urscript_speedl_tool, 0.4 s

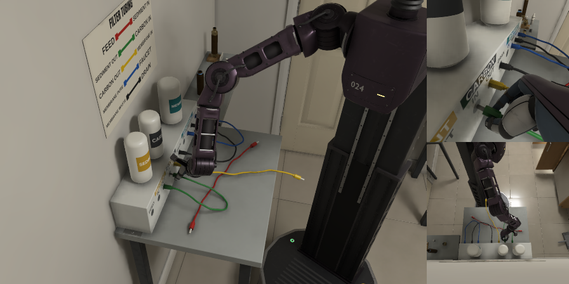R -120 959 902, -56 83 1, 22 14 97, 3, tips 14 29 104, 13 51 105, 5 38 53, -8 36 47, -18 35 43. Base. Camera 1851, 0 67 75, 100 0 0

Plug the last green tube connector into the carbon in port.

speedl(in_tool([0.017, 0.000, -0.006, 0.00, 0.00, 0.00]), a=5)
rq_move(255)
set_thumb([0.002, 0.003, -0.001])
set_index([0.000, -0.003, 0.000])
set_middle([0.000, 0.000, 0.000])
set_ring([0.000, 0.000, 0.000])
set_little([0.000, 0.000, 0.000])
set_base([0.000, 0.000, 0.000])
